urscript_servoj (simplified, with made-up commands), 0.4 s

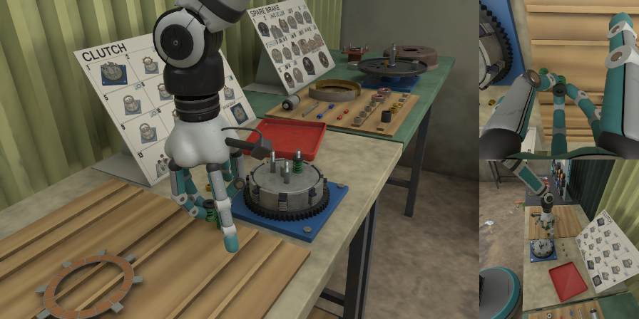R joints -14 49 91 0 41 -18, 628 137 70, -1 -1 -100, 85 53 -1, 12, tips 0 -14 147, 95 -31 143, 9 13 146, -7 10 147, -90 -29 145. Torso joints 733. Camera 331 532 398, 46 -76 -45, -87 -49 -6
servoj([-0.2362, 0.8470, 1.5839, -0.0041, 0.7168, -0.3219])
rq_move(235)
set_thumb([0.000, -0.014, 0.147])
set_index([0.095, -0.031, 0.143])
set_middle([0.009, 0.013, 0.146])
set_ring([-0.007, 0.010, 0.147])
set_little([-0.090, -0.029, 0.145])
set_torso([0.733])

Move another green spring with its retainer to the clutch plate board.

servoj([-0.2547, 0.9480, 1.5167, 0.0022, 0.6768, -0.2733])
rq_move(255)
set_thumb([0.000, -0.007, 0.143])
set_middle([0.006, 0.008, 0.143])
set_ring([-0.003, 0.005, 0.143])
